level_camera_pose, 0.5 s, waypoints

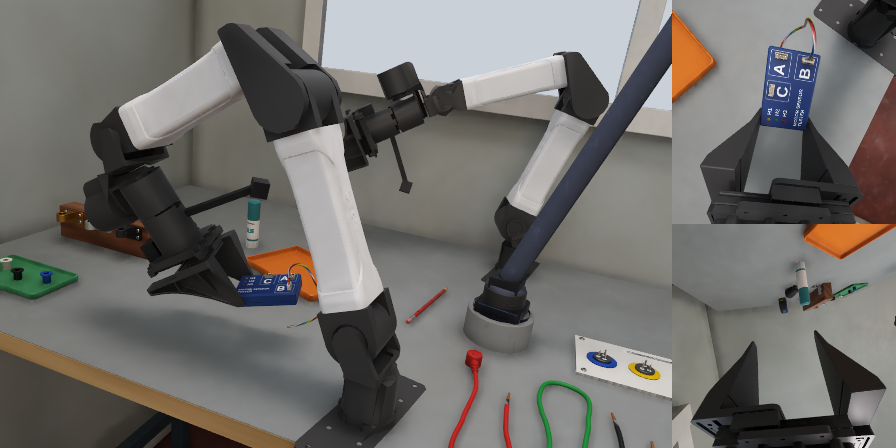R 27 239 1088, -87 49 5, -5 1 -100, 75. L -93 328 684, 53 85 5, -11 13 -99, 55. Camera 409, 3 31 95, 99 -10 0
R507560522413549505495501400075 L477582421553585505489513401055

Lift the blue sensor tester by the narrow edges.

R507552494421559481525501403053 L484577432562575524519516403045
